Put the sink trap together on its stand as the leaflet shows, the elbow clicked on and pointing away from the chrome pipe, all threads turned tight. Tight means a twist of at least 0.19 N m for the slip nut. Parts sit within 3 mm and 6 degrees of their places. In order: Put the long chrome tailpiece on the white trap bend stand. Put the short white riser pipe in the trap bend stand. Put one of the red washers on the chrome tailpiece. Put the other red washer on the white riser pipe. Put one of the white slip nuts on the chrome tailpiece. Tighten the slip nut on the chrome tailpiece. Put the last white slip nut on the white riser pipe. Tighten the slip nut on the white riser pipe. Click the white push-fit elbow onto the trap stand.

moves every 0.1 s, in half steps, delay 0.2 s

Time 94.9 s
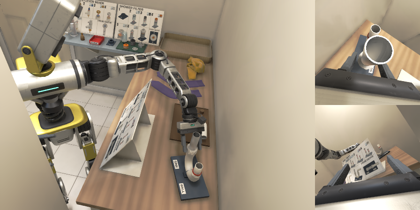C541 R412694388596474504515541410110e315690440 L559692396520578440405500469061e515638492

L506500503500434502500
L506500503500430500500
Re500500500 L506500503500424500500e523478447
L503500505498418500500
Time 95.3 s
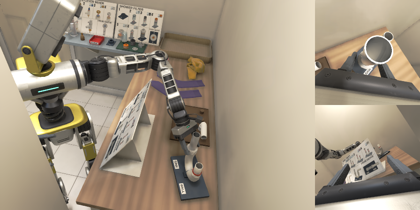C541 R412694388596474504515541410110e315690440 L560692397545578457431500428061e515638490

L505496505498414498500
L503502507500412500500
L499500506500414500500e514480399
L497500506500418500500
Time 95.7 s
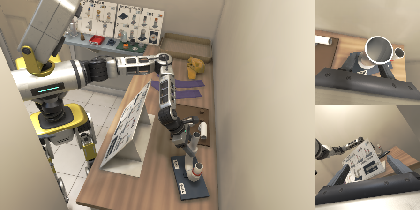C541 R412694388596474504515541410110e315690440 L561691398563577491487500401061e520633475

L497500506500430500500
L497502504500448502500
L500500502500474502460
L500500500500506500460
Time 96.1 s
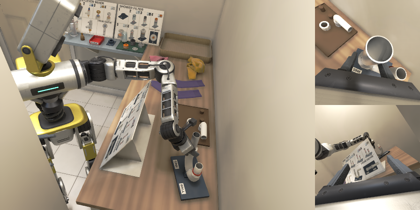C541 R412694387596474504515541410110e315690440 L560692399558577527543499410061e522631455

L500500498500536500460
L503500494500562500490e500494563
L503502494500576500490
L501502492500582500490
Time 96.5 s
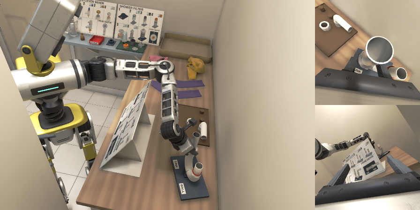C541 R412694388596474504515541410110e315690440 L560691399560577520532500405050e522631455

L501502492500586500500
L499502492500588500500
L499502494500584500500
L497502493500578500500
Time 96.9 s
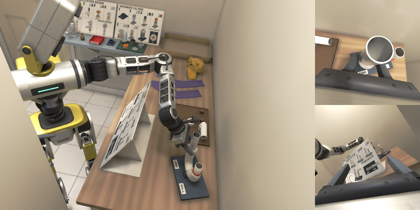C541 R412694388596474504515541410110e315690439 L560692398560577480469500405050e520633476

L497502493500572500500
L497502495500566500500
L497502495500564500500
L497502495500562500500
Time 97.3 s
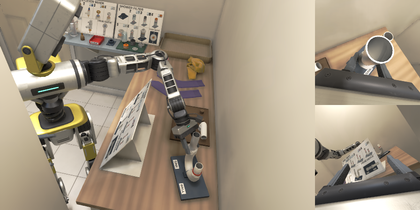C541 R412694388596474504515541410110e315690439 L560692397539577450421500438050e515638491

L496502497500560500500
L494502497500562500500
L496502497500566500500
L494504499502572500500
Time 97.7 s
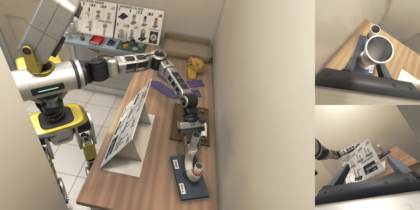C541 R412694388596474504515541410110e315690440 L559692396512577438402500481050e515638492

L494502499500576500500
L494502499500578500500
L494502499500572500500
L496502499500556500500
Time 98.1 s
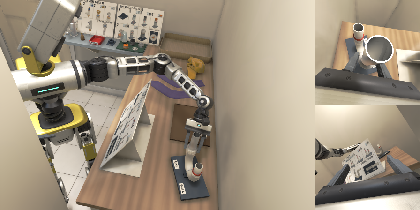C541 R412694388596474504515541410110e315690440 L558692397477577441407500536050e519637481

L498502500500538500500
L498502500500518500500
hold
hold
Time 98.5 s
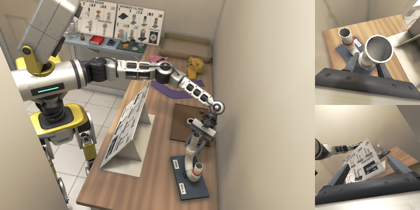C541 R412694388596474504515541410110e315690440 L557692397457577453426500567050e522637464

Re502500500 L500502498502486500511e498490522
L500502498502468500500
L502502498500448500500
L506500499500430500500
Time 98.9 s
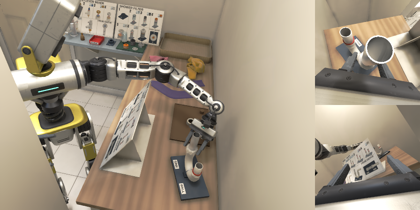C541 R412694387596474504515541410110e315690440 L557692396463577449419500559061e522636468

L506500501500422500500
L504500501500422500500
L504500499500428500500
L504498499500434500500
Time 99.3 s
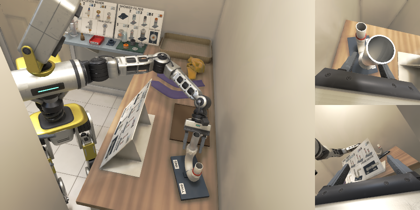C541 R412694388596474504515541410110e315690440 L558692397492578438401500513061e518637483

L504498501500438500500
L504500501500438500500
L504502503500438502500
L504502503500436502500
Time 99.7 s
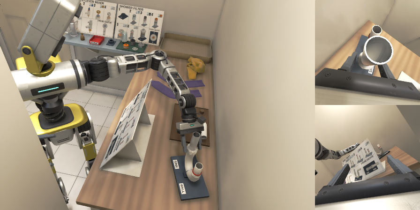C541 R412694388596474504515541410110e315690440 L559692396523578441407500464061e515638492

L506500503500432500500
L506498503500428498500
Re500500500 L505500505500422500500e524478439
L503500505498416500500
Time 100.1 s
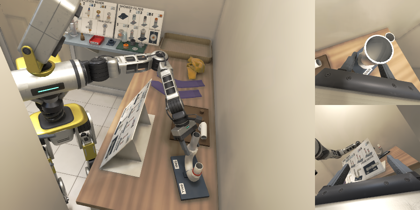C541 R412694388596474504515541410110e315690440 L560692397548578459435500424061e516638490

L505498505498412498500
L501502506500412500500
L499500506500416502500
L497500506500422500500e505490410
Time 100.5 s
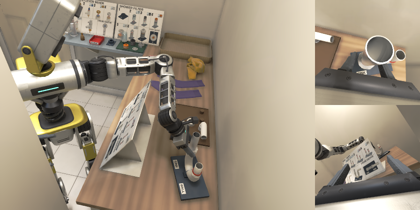C541 R412694388596474504515541410110e315690440 L561692398564577496493500400061e521633473

L497500504502436500500
L498500502500456500460
L500502502500486500460
L502500500500518500460
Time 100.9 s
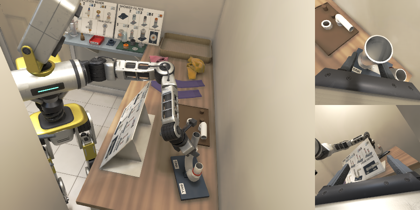C541 R412694387596474504515541410110e315690440 L560692399557577529546500411061e522631454

L505500497500546500490
L505500495500564500490
L503500494500576500490
L503500492500584500500
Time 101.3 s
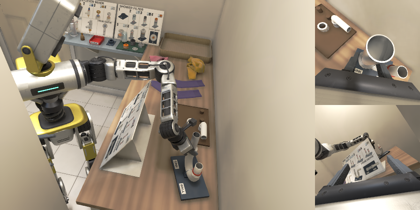C541 R412694388596474504515541410110e315690440 L560692399561577518528500404050e522632457

L501500492500586500500
L501500492500584500500
L499500492500582500500
L499500494500580500500
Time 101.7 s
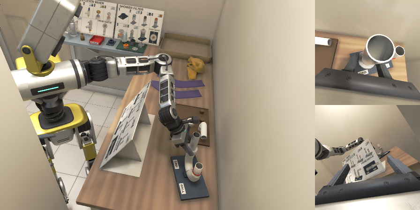C541 R412694388596474504515541410110e315690440 L560692398560577479467500406050e520635477

L497500493500574500500
L497500493500568500500
L497500495500564500500
L497502495498562500500
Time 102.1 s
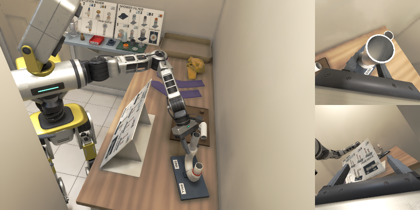C541 R412694388596474504515541410110e315690440 L560692397535578448417500444050e515638492

L497502495498562500500
L497502495500562500500
L494502497500566500500
Re500500502 L494500497500568500500e520486451
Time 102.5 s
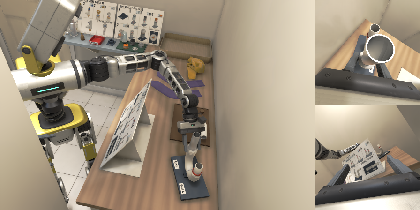C541 R412694388596474504515541410110e315690440 L559692397511578438401500483050e515638492

L494500497500556500500
L496500497500536500500
L498500498500518500500
L498500500
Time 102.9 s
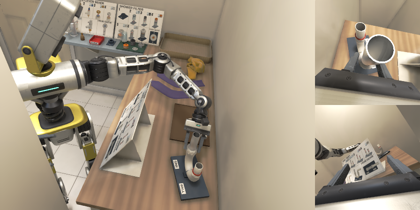C541 R412694388596474504515541410110e315690440 L558692396483577439404500528050e519636481

hold
hold
L500500500500504500513
hold
hold
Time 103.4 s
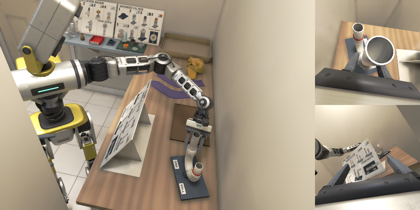C541 R412694388596474504515541410110e315690440 L558692396481577439404500529051e519636480

hold
L499494504
L504476515
L508458526
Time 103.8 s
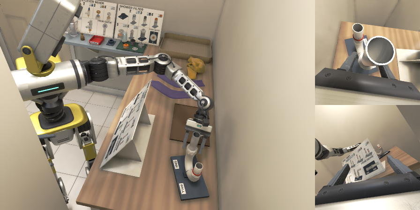C541 R412694388596474504515541410110e315690440 L558692396480577440405500531063e519636480

L509450530
L513456532500496500500
L522476542498490500500
L529500555498482502500
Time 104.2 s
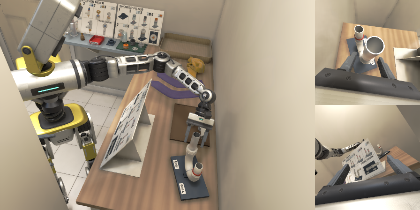C541 R412694388596474504515541410110e315690440 L560684401481577440405500531063e518635484

L538524577498470502500
L540538592498458500500
L533544597498446500500
L525542593498440500500e443538576
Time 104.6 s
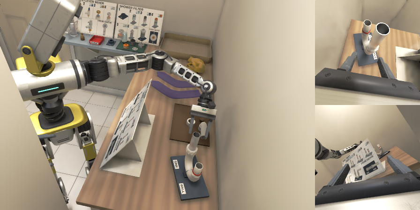C541 R412694387596474504515541410110e315690440 L566683413489576436401500516063e515638492

L520540588496436499500e440532571
L514538585496436499503e437522563
L510536591498436500500
L503536592498436498500
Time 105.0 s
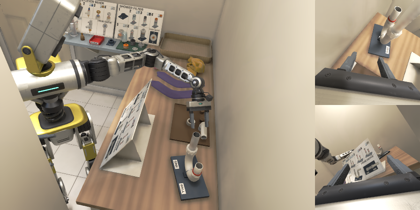C541 R412694388596474504515541410110e315690440 L573693434519575436404500472063e503645509

L496538601498440498500
L487538605496446497500e439492541
L480540600498456500500e440498535
L477538581500468500500e451502525
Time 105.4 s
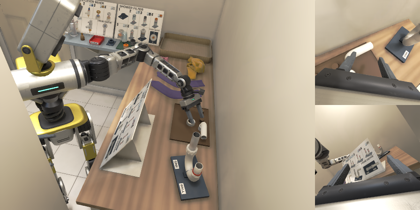C541 R412694388596474504515541410110e315690440 L574701455547574451428500431066e489644521

L483534552500480500500
L492530527500488500500
L498516510
L500504502
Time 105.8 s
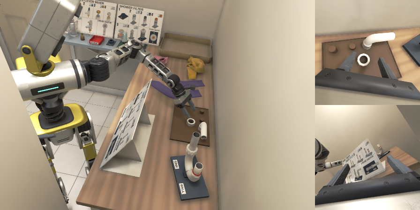C541 R412694388596474504515541410110e315690440 L570710473559572465449500414066e479645527

hold
hold
L505520497
L511540494
L513548492
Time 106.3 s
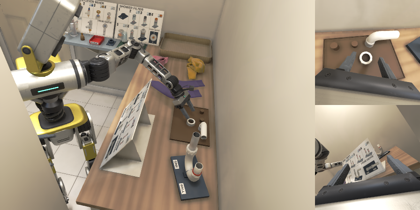C541 R412694388596474504515541410110e315690440 L570712474560572466450500413066e480645526

L513546494500498500500
L511540496
L509532495
L505520497
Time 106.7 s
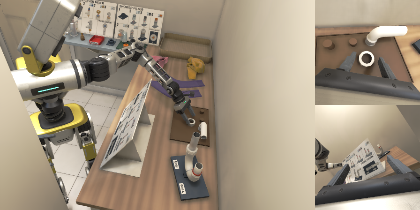C541 R412694388596474504515541410110e315690440 L572721473560573466450500413066e484648524

hold
L500502500
hold
L500500500500500500460
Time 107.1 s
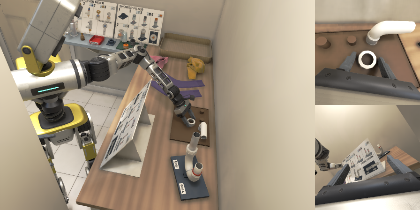C541 R412694388596474504515541410110e315690440 L573725472560572466451500413066e487649522

L500500500500500500460
L500500500500500500460
L500500500500500500490
L500488500500500500490
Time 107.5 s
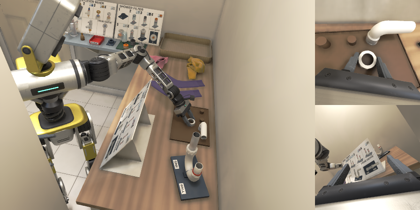C541 R412694388596474504515541410110e315690440 L573726472560572466451500413050e487649522

L500468500500500500490
L498456500e486490510
L500454500e482492511
L500464500
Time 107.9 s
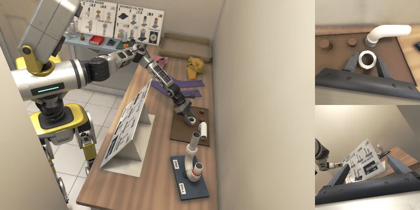C541 R412694388596474504515541410110e315690440 L574721472560572466451500413050e486648522

L500484500
hold
hold
hold
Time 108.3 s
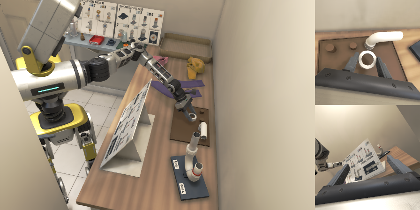C541 R412694388596474504515541410110e315690440 L573715472560573466451500413050e483647524

hold
L507478493500498500500
L515454482500494500500
L522438467500488500500
L528426452500486500500
L530424440500482500500e538504476
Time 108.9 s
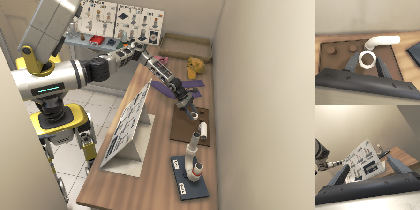C541 R412694388596474504515541410110e315690440 L575710470561572467453500412050e484646524

L529428434500478500500
L526430429500476500500
L522436425500472500500
L519442422500468498500
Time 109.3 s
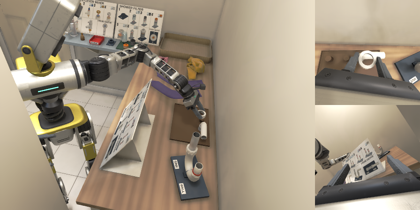C541 R412694388596474504515541410110e315690440 L581694457564572476465500406050e492646519

L515448419500466500500
L509454418500464500500
L503458417500464500500
L499464417500464500500
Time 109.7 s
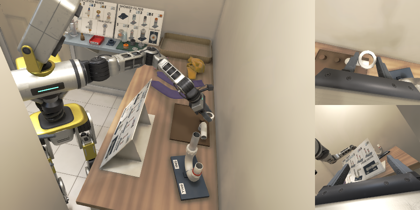C541 R412694388596474504515541410110e315690440 L585681440568572491488500401050e507641505

L495470416500464500500
L490476413500464500500
L484480408500464500500
L477488405502468500500e515474369
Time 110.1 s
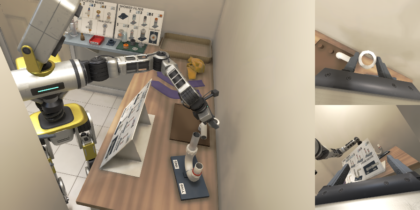C541 R412694388596474504515541410110e315690440 L584672419568572513519500402050e520633475

L471494402500470500500
L467500405500474500500
L460512408500478500500
L454522411500482498500
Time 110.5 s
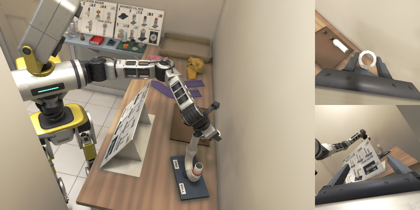C541 R412694388596474504515541410110e315690440 L578669398562573530543500410050e521629447

L450530419500484500500
L455538438500488500500
L466544458498490500500
L483540481
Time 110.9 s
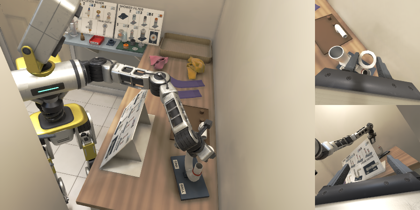C541 R412694388596474504515541410110e315690440 L569674382558572538555500416050e516631430

L495530495
L500518500
hold
hold
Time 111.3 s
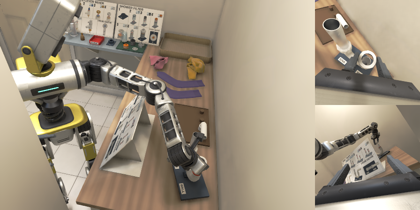C541 R412694388596474504515541410110e315690440 L564682376556573540558500419050e513636423

hold
L500504500
L500510500
L500514500
L502518500
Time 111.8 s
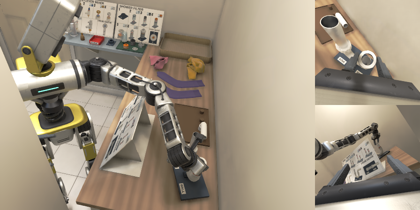C541 R412694388596474504515541410110e315690440 L564684376556573540558500419050e513636423

L500528498
L500536498
L500540500
L500540500
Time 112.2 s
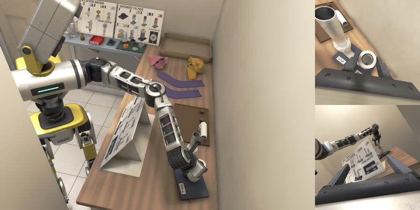C541 R412694388596474504515541410110e315690440 L564689376556573540558500419050e512639422

L500530500
L500518500
L500510500
hold
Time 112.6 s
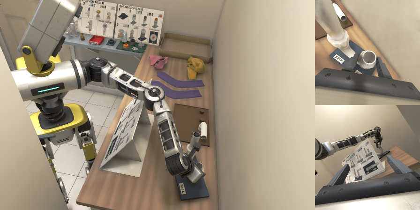C541 R412694388596474504515541410110e315690440 L565696376556573540558500419050e512642421

hold
L500500500500514500500
L502500498500532500500
L502500498500554500500
